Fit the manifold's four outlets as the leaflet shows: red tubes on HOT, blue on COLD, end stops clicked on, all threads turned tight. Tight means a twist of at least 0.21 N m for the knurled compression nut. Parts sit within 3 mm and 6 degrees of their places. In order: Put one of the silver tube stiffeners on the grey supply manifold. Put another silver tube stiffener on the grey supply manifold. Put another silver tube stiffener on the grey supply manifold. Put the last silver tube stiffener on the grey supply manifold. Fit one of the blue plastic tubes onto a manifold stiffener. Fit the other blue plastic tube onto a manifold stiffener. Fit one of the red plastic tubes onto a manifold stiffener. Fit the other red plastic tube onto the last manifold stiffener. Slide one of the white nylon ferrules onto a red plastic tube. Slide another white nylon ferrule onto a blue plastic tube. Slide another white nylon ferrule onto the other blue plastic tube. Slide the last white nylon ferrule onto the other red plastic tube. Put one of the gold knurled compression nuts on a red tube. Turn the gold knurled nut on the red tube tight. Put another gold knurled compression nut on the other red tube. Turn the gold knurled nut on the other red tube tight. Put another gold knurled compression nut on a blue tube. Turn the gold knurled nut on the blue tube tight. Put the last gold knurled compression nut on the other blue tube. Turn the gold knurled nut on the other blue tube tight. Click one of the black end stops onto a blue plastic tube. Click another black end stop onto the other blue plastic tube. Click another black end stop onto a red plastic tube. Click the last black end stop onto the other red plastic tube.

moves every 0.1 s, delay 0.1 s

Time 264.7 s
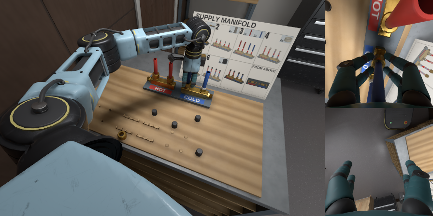C553 R626551247500600500428500569112t519434631i519566631m481566631r481434631e601514176 L528618375500600500495500600021t518518631i519482631m481482631r481518631e458562342 E544553

L499499499500425500500
L499499499500425500500
L499499499499425500500
L499499499499425500500
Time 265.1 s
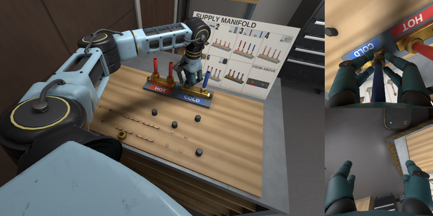C553 R626551247500600500428500569112t519434631i519566631m481566631r481434631e601514176 L528618374500600500431500572021t518518631i519482631m481482631r481518631e458563342 E544553

L500500499500428500500
L500500499500447500500
hold
hold
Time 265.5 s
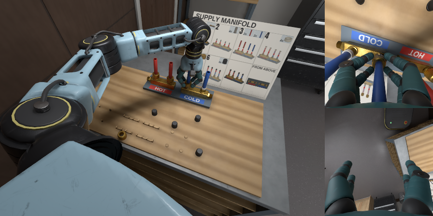C553 R626551247500600500428500569112t519434631i519566631m481566631r481434631e601514176 L528619374500600500400500503021t518518631i519482631m481482631r481518631e458564342 E544553

hold
hold
hold
Lt500496500i500504500m500505500r500495500
hold
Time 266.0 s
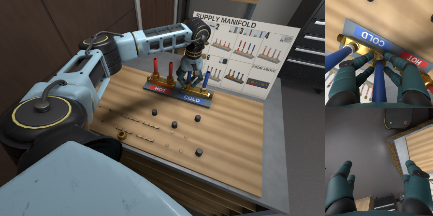C553 R626551247500600500428500569112t519434631i519566631m481566631r481434631e601514176 L528619374500600500400500493021t518518631i519482631m481482631r481518631e458564342 E544553

Lt500496500m500505500r500495500
Lt500496500i500504500m500505500r500495500
Lt500496500i500504500m500505500r500494500
L499499499500504500500t500501500i500501500m500505500r500499499
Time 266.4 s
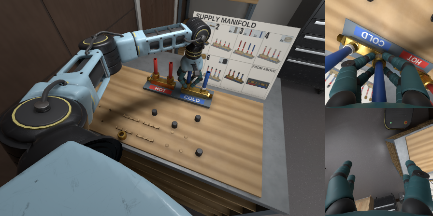C553 R626551247500600500428500569112t519434631i519566631m481566631r481434631e601514176 L528619374500600500400500493012t518514631i519486631m481488631r481513632e458564342 E544553

L499499499500523500500t500498499i500503499m500504498r500495498
L499499499500546500500t500494497i500509496m500509495r500490495
L499499499500563500500i500510496r500489496
L499499499500572500500t500494498i500510496m500509496r500489496
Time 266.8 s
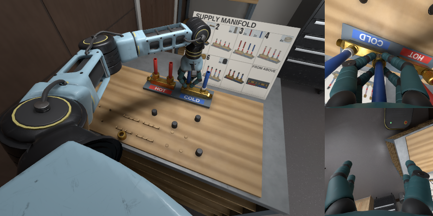C553 R626551247500600500428500569112t519434631i519566631m481566631r481434631e601514176 L528619374500600500402500521008t519512630i519488630m481491630r481510630e458563342 E544553

L499499499500574499500t500494498i500511496m500510496r500489495
L499498499501575499500t500493497i500512495m500512495r500488494e500495501
L499498499501576499500
L499498499501576500500
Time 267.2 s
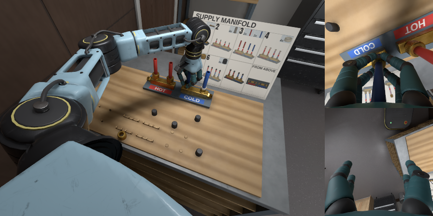C553 R626551247500600500428500569112t519434631i519566631m481566631r481434631e601514176 L528619374500600500447500585006t519510630i519488630m481491630r481509630e457562342 E544553

L499498499500576500500
L499498499500576500500
L499498500500576500500
L498498500501576499500
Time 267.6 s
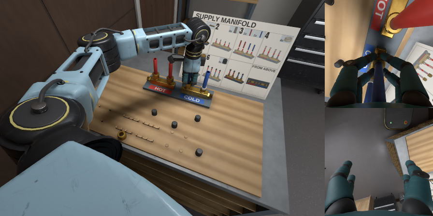C553 R626551247500600500428500569112t519434631i519566631m481566631r481434631e601514176 L528619374500600499517501599005t519510629i519488630m481491630r481509630e458562342 E544553

L498498500501575499500
L498498500501575499500
L499498500500575499500
L499498500500576500500
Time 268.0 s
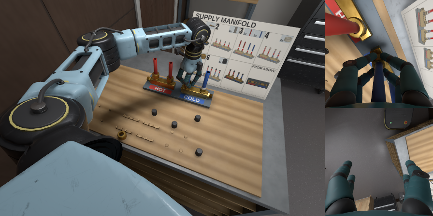C553 R626551247500600500428500569112t519434631i519566631m481566631r481434631e601514176 L527619374500600500589500545005t519510629i519488630m481491630r481509630e457561342 E544553

L499498500500576499500
L499498501501574499500
L499498501501564499500
L499498501501553499500e501494501
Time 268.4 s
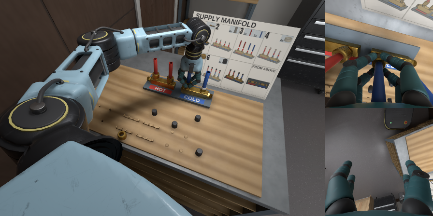C553 R626551247500600500428500569112t519434631i519566631m481566631r481434631e601514176 L528619374500600499597500475005t519510629i519489630m481492630r481509630e458561343 E544553

L499498500500545500500
L500498500500541500500
L500498500500539500500
L500498500500537499500
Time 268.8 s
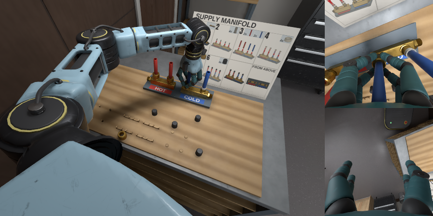C553 R626551247500600500428500569112t519434631i519566631m481566631r481434631e601514176 L527619374500600500565500424005t519510629i519489630m481492630r481509630e458560343 E544553

L500498500500533499500
L500498500500528499500
L500498500500523500500
L500498500500521500500
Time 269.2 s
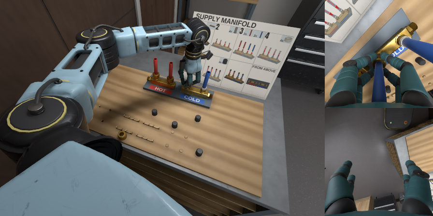C553 R626551247500600500428500569112t519434631i519566631m481566631r481434631e601514176 L528619374500600500535500406005t520510629i519489630m481492630r481509630e458560343 E544553

L500498500500521500500
L500498500500521499500
L500498500500521499500
L500498499500520499500
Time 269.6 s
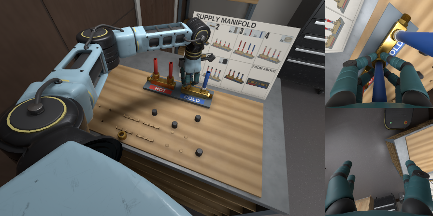C553 R626551247500600500428500569112t519434631i519566631m481566631r481434631e601514176 L527619374500600499512499401005t520510629i519489630m481493630r481510630e458559343 E544553

L500498499500520500500
L500498499501520500500
L500498499501521500500
L500498499500521500500
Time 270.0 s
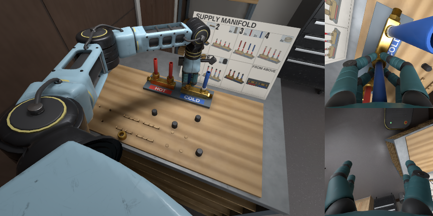C553 R626551247500600500428500569112t519434631i519566631m481566631r481434631e601514176 L527619374500600499493499400004t520509629i519489630m481494630r481510630e458559343 E544553

L500498499500521500500
L500498499500520500500
L500498498500517500500
L500498498500513500500
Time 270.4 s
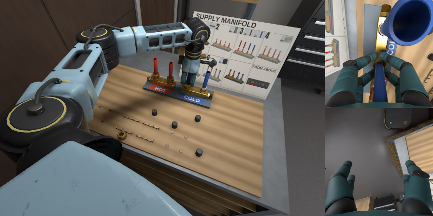C553 R626551247500600500428500569112t519434631i519566631m481566631r481434631e601514176 L527619374500600500469500405003t521508629i519489630m481496629r481509630e458559342 E544553

L500498498500510500500
L500497498500508500500
L500497498500508500500
L500499498500500500500
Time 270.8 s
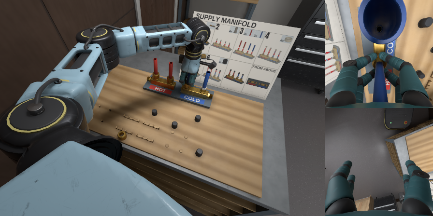C553 R626551246500600500428500569112t519434631i519566631m481566631r481434631e601514176 L527619374500600500459500409002t521507628i519488630m481497628r481508630e458559342 E544553

hold
hold
hold
hold
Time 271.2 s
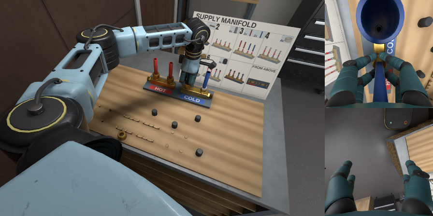C553 R626551246500600500428500569112t519434631i519566631m481566631r481434631e601514176 L528619374500600500460500408002t521507628i519489630m481497628r481508629e458559342 E544553

Lt498497499
Lt498500500i500508497m500502498r500493497
Lt498506501i500500499m500493501r500502500
L500497498t498511503i500493501m500485503r500510502
L500487498t498512503i500492501m500484503r500511502
L499474498t498513503i500492501m500483503r500512502
L499457499t499506500i500496500m500489501
